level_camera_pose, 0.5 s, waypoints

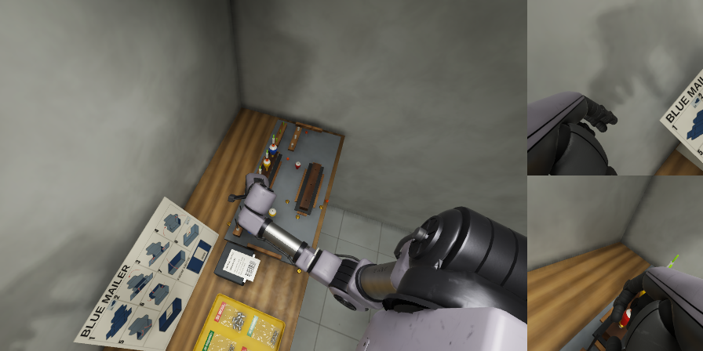R -55 814 391, -19 98 1, 3 -1 100, 7, tips 15 31 108, 22 62 109, 5 44 75, -11 40 66, -27 38 59. L -434 592 -174, 0 100 0, 81 0 -58, 96, tips 15 12 123, 26 -105 124, 5 -106 125, -16 -106 122, -40 -102 103. Base. Head -54 60. Camera 987, 0 87 50, 100 0 0
R486704348481598501503499600007t500500500i500500500m500500500r500500500l500500500 L392648207500600500581500442096t500500500i500500500m500500500r500500500l500500500 B500500500 E500500

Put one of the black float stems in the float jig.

R483708347482598501502499600007t500500501i500501500
